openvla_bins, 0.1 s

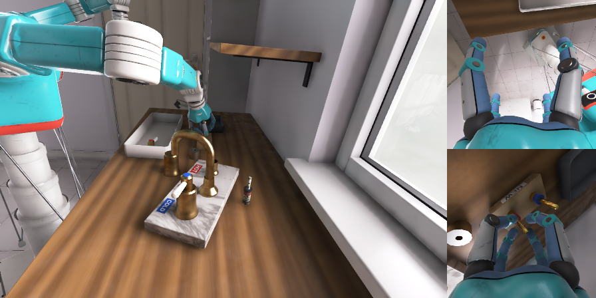R -74 -73 834, 13 62 77, 93 -35 12, 23, tips 0 -18 123, 19 0 123, 0 18 123, -18 0 123. L -430 -408 933, -9 90 44, 67 38 -64, 126, tips 0 73 123, 73 0 123, 0 -73 123, -73 0 123. Base. Camera 379, 9 -89 -44

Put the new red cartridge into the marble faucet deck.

128 128 128 128 128 128 29 128 130 128 127 128 128 128 126 128 130 128 128 128 128 128 128 128 128 255 128 128 128 128 128 128 128 128 128 128 128 128 128 128 128
